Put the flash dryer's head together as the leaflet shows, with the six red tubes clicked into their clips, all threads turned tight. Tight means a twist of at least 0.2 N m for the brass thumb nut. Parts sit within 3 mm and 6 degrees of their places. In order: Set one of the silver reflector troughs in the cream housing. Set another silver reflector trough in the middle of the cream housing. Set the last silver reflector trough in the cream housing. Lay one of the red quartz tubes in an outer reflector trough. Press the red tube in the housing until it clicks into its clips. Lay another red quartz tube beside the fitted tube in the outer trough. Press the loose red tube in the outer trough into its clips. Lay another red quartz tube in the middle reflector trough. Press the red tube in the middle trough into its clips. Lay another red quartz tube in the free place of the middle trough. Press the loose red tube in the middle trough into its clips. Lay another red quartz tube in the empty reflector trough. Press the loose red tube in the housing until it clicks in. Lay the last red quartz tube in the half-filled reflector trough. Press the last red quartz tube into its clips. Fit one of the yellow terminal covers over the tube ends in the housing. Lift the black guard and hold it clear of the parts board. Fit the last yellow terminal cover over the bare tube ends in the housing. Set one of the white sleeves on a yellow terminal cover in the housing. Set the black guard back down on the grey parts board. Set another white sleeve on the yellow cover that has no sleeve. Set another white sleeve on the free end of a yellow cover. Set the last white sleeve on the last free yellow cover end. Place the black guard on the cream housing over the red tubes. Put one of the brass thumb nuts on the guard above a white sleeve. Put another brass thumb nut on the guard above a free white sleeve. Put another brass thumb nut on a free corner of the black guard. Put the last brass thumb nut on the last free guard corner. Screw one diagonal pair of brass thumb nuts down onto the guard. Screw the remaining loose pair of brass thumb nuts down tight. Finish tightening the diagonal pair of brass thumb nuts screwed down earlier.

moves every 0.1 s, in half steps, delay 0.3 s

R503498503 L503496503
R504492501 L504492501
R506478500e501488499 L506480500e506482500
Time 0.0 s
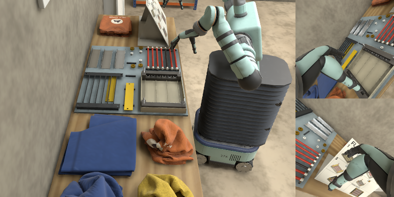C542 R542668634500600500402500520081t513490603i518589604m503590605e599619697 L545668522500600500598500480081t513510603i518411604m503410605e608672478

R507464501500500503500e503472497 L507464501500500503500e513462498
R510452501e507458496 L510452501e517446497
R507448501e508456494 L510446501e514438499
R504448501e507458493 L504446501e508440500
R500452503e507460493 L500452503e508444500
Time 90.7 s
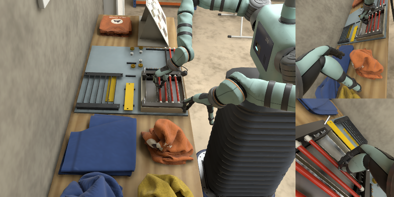C542 R523721524500600500400500501000t513535605i520544605m505543605e557634584 L547669421500600500577500436081t513510603i518411604m503410605e628612374

R506524503
hold
hold
R509490508
R512460519m500498501
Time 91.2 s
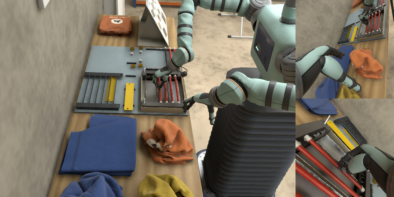C542 R522721524499600500400499501000t512535604i519543605m505542603e556634583 L547669421500600500577500436081t513510603i518411604m503410605e628612374

R522458553499500507500t500502499i500501499m500500499
R536474585499500513500t500495500i500505500m500506500e532480574
R542492602501500514500t500491500i501508500m500509500
R542502605501500514500t500491501i500507501m500508501
R539508605501500514500
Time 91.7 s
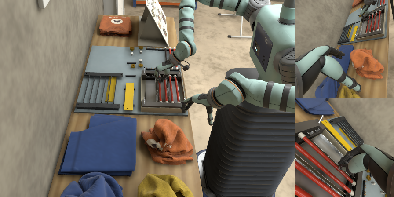C542 R525716531497600500400497500000t513536604i520544605m506544605e559630590 L546669421500600500577500436081t513510603i518411604m503410605e628612374

R538508603501500514500e567504584
R539508605501500514500e573500577
R540508603501500514500t500499500e580498572
R540506603501500514500e590500568
R540506603501500514500e600502563
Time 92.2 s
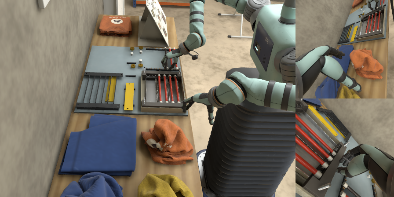C542 R535717560483599500401483500012t513527605i520552606m506552605e574630615 L547669421500600500577500436081t513510603i518411604m503410605e628612374

R539508605501500514500
R536506599501500514500
R530506582500500511500
R522504559499500507500
R512500531
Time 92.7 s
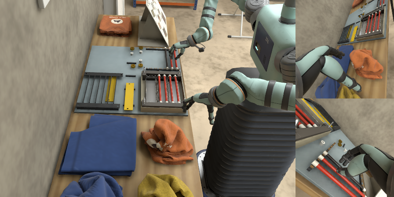C542 R546719591469595500405469500013t513526604i520552606m506552605e604629634 L547669421500600500577500436081t513510603i518411604m503410605e628612374

R504498507501500501500
R500498500
hold
hold
R503496500
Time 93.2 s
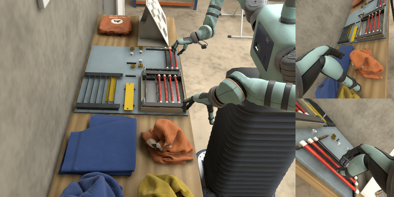C542 R549720599466594500406466500013t513526604i520552606m506552605e611628636 L547669421500600500577500436081t513510603i518411604m503410605e628612374

R501506499
R500524497
R500532497
R501528499
R503518500
R504508498
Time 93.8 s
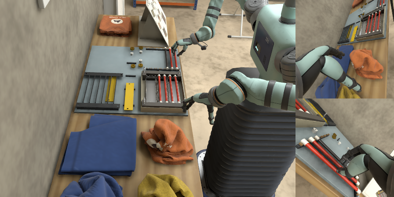C542 R549724599466594500406466500013t513526604i520552606m506552605e608631636 L547669421500600500577500436081t513510603i518411604m503410605e628612374

hold
hold
R500496500t500505500i500494500m500495500
hold
Rt500505500i500493500m500495500
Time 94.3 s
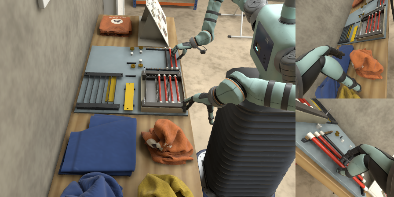C542 R549728598466594500406466500013t513526604i520552606m506552605e606634635 L547669421500600500577500436081t513510603i518411604m503410605e628612374

Rt500501499i500497499m500499499
Rt500506498i499496498m500498499
Rt501510497i499495498m499496498
Rt501513496i499494498m499495498
hold
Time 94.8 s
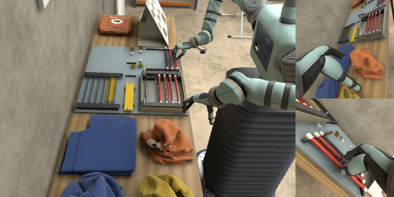C542 R549727598466594500406466500007t513528605i520548606m506549605e606633635 L547669421500600500577500436081t513510603i518411604m503410605e628612374

Ri498493497
hold
hold
hold
hold
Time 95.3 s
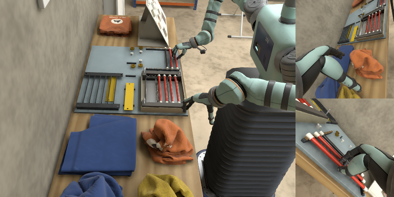C542 R549728598466594500406466500005t513530604i520547606m505548605e606634635 L547669421500600500577500436081t513510603i518411604m503410605e628612374

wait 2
R500466494
R497438486
R484444458500500494500
R468462429500500492500
R459478412500500489500
R456490407499500486500
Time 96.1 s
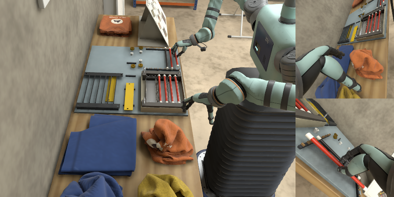C542 R548721597466594500406466500005t512530604i520547605m505548605e609629636 L547669421500600500577500436081t513510603i518411604m503410605e628612374

R458494407499500486500e408516452
R461492407500500489500e407510444
R460492408500500489500e411506437
R458492407500500489500e417504431
R458492407500500489500e424502426
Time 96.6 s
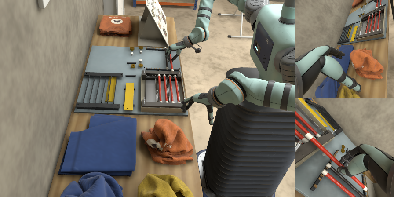C542 R538716574477597500403477500005t512530604i520547605m505548605e591632628 L547669421500600500577500436081t513510603i518411604m503410605e628612374

R458492407499500486500e432502423
R460492408499500486500e439498419
R460492408500500489500e445496413
R460492408500500489500
R463496414500498489500
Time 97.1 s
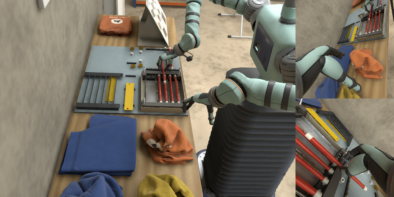C542 R527715548489599500401489500005t512530604i520547605m505548605e569633609 L547669421500600500577500436081t513510603i518411604m503410605e628612374

R474510440498498493500
R486522468498500496500
R495516490
hold
hold
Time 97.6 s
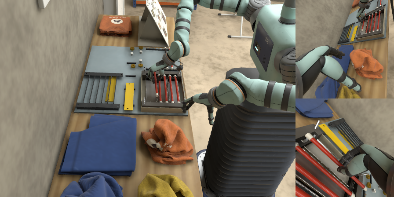C542 R516716524500600500400500500005t512530604i520547605m505548605e557635586 L547669421500600500577500436081t513510603i518411604m503410605e628612374

hold
R501510501501504501500
R500522500503506500500
R500522500
R503518503
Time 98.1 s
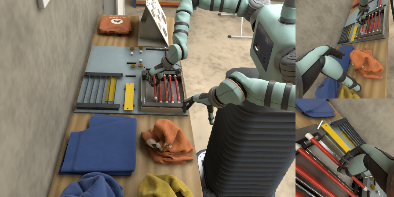C542 R516718524500600500400500500005t512530604i520547605m505548605e557636586 L547669421500600500577500436081t513510603i518411604m503410605e628612374

R503508503
R503500503
hold
hold
Rt501509497i499495498m500496498
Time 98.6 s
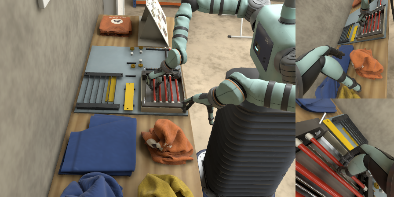C542 R516723523501600502400501503005t512530604i520547605m505548605e557640584 L547669421500600500577500436081t513510603i518411604m503410605e628612374

Rt500503499i500498499m500499499
R501496501t500499500i500501500m500501500
Rt500499500i500501500m500501500
Rt500498500i500502500m500502500
Rt500498500i500502500m500503500
Rt500498500i500502500
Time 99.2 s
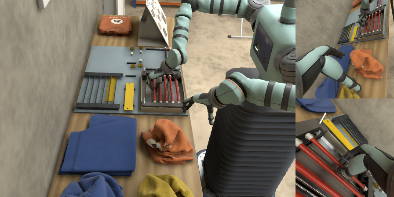C542 R516723524500600502400500503007t512529605i520548605m505549605e557640584 L547669421500600500577500436081t513510603i518411604m503410605e628612374

Ri500503500
R501496501t501500500i500502500
R501488501e498488496
R503478503t501504500i500496500m500497500
R503478503499498501500t500506500i500494500m500495500
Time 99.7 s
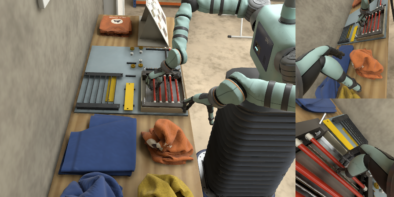C542 R516723523500600502400500503013t512526605i520551605m505552605e557640584 L547669421500600500577500436081t513510603i518411604m503410605e628612374

R504482501496496502500t500506500i500494500m500495500
Rt500505500i500494500m500495500
Rt500505500i500494500m500495500
R501504501t500505500m500495500
R501508501t501510497i499494498m500496498
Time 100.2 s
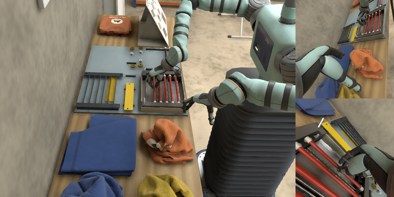C542 R516719523500600500400500501003t513531605i520547606m505547605e557636585 L547669421500600500577500436081t513510603i518411604m503410605e628612374

R503510503t502522490i497489495m499490494
R503512503t502520491m499491495
R503514503t503522489i496488495m499490495
R503520503t502517492i496491496m500493497
R503522503t502511496i498493498m500497499
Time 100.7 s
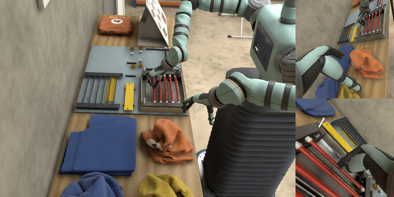C542 R516721523499600500400499501000t513538604i520541605m505542604e557638585 L547669421500600500577500436081t513510603i518411604m503410605e628612374

R502524504t501505498i500495498m499500500
hold
hold
R505490510
R509460522t501506498
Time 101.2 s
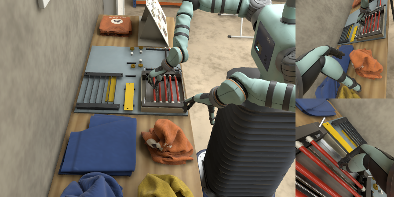C542 R516721523499600500400499501000t513538604i520542605m505539603e557639585 L548669421500600500577500436081t513510603i518411604m503410605e628612374

R520456552500498506500t501502499i500502501m500502501e519462550
R536474585501498514500t501495500i501507501m501508501e534476578
R545492602499500516500t500490500i500511500m501511501e544492588
R543502606501500514500t500490501i500506499e553504587
R539508605502500513500i500509500e561506587
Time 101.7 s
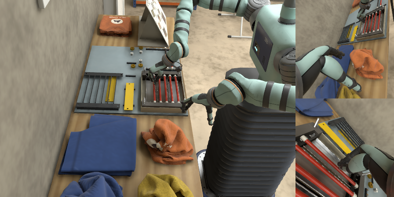C542 R518716531496600500400496500000t513537604i520542605m504542604e561633596 L546669421500600500577500436081t513510603i518411604m503410605e628612374

R538508603500500511500i500505500e566504578
R540508603499500513500e573500574
R540508603501500514500
R540506603501500514500
R542508605501500514500
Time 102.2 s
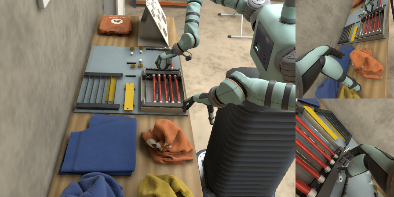C542 R528716557484599500401484500012t513527605i520552606m505552605e575633615 L547669421500600500577500436081t513510603i518411604m503410605e628612374

R539508605501500514500
R538508601502500513500e573484533
R531506581500500511500
R523502557500500508500
R512500531
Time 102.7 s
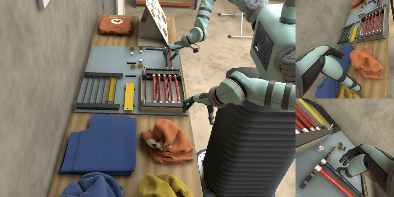C542 R539719588470596500404470500013t513527605i520552605m505552605e602631634 L547669421500600500577500436081t513510603i518411604m503410605e628612374

R505498510
hold
hold
hold
hold
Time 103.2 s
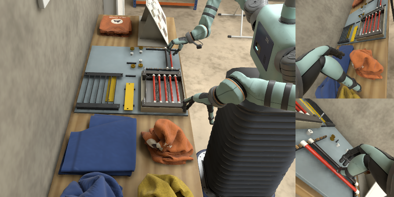C542 R543720599466594500406466500013t513527605i520552605m505552605e608629636 L547669421500600500577500436081t513510603i518411604m503410605e628612374

R501514499500502500500
R500532497
R499534499
R500526500
R501512499
hold
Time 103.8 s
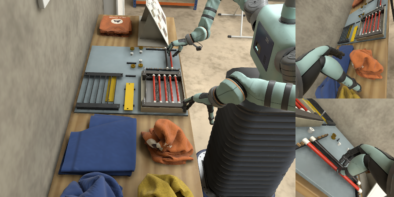C542 R543725598466594500406466501013t513527605i520552605m505552605e605634635 L547669421500600500577500436081t513510603i518411604m503410605e628612374

hold
Rt500504500i500497500m500498500
Rt500506500i500495500m500495500
Rt500506500i500495500
Rt500501500i500494500m500495500
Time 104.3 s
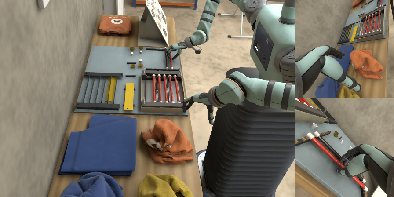C542 R542728598466594500406466501013t513527605i520552605m505552605e604635635 L547669421500600500577500436081t513510603i518411604m503410605e628612374

Rt500505498i500498499m500499499
Rt501510496i499497498m500498498
Rt501514495i499496497m499497497
Rm499496498
Rt501511496i499494498m499495498
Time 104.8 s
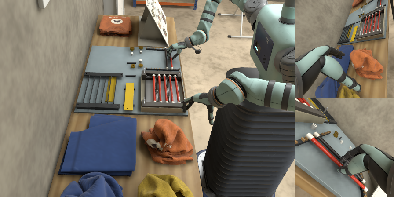C542 R542727598466594500406466501007t513529605i520548606m506548606e604635635 L547669421500600500577500436081t513510603i518411604m503410605e628612374

Rm500495498
hold
R503492500
R500466497
R495442487
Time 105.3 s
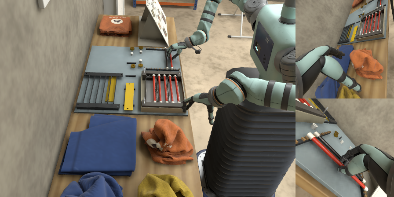C542 R542728598466594500406466501005t513531604i520549605m505549605e604635635 L547669421500600500577500436081t513510603i518411604m503410605e628612374

R482446458498500496500e488474495
R468462429498500490500e450488481
R460478411501500487500
R457490405501500487500
R457492405501500487500
